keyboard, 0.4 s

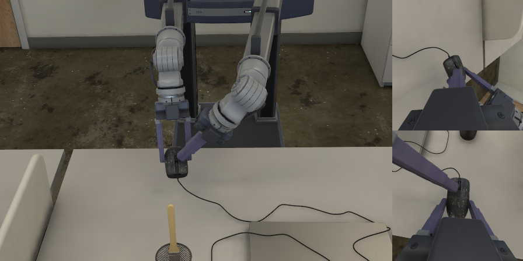R -78 854 1052, 4 90 -43, -100 0 -9, 54. L -57 822 1018, -63 77 10, -76 -64 12, 0. Camera 951, -2 59 80, 100 3 0

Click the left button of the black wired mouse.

R> x12 L> a2 f8 w8 k1 l3
